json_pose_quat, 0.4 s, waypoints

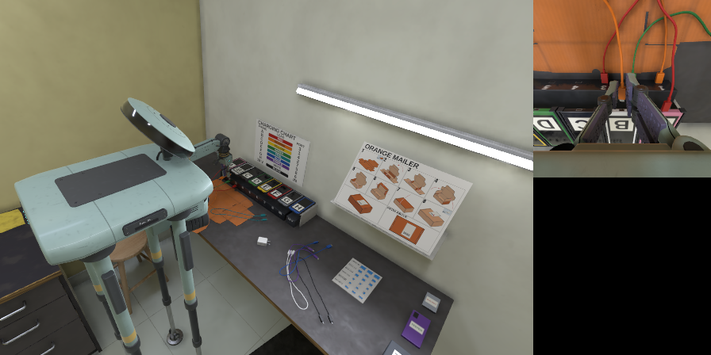R 710 379 864, 14 -1 -99, 0 100 -1, 11. Base. Camera -204 -777 1808, 63 56 -55, 70 -71 8
{"arm": {"position": [0.710, 0.379, 0.864], "rotation": [0.069, -0.001, 0.998, -0.003], "gripper": 0.011}, "base": [0.000, 0.000, 0.000]}

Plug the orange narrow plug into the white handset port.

{"arm": {"position": [0.717, 0.379, 0.865], "rotation": [0.070, 0.000, 0.998, -0.002], "gripper": 0.000}}
